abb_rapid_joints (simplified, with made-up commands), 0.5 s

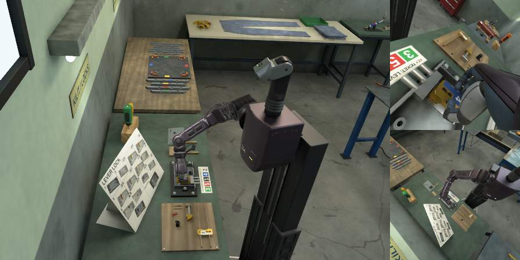R joints -19 55 -11 83 98 -60 -101, 249 -338 36, -4 0 -100, 19 98 0, 12, tips 15 22 91, 14 55 91, 6 37 57, -9 35 50, -18 34 45. Torso joints 928. Base. Camera 721 871 1270, -32 -75 -58, -94 34 7
MoveAbsJ [-19.0,54.7,-10.8,82.8,98.2,-60.1,-101.0], v10, fine, tool0;
g_MoveTo 11.8;
Set_thumb [14.6,21.8,90.7];
Set_index [14.5,55.1,91.5];
Set_middle [5.7,37.2,56.6];
Set_ring [-8.7,35.4,50.1];
Set_little [-17.9,33.5,45.5];
Set_torso [927.8];
Set_base [0.0,0.0,0.0];

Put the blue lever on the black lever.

MoveAbsJ [-18.4,54.1,-11.3,81.9,97.6,-60.1,-101.4], v10, fine, tool0;
g_MoveTo 9.0;
Set_thumb [13.6,23.1,89.7];
Set_index [14.7,52.1,90.1];
Set_middle [5.7,37.2,56.7];
Set_ring [-8.8,35.4,50.1];
Set_little [-18.2,33.8,44.9];
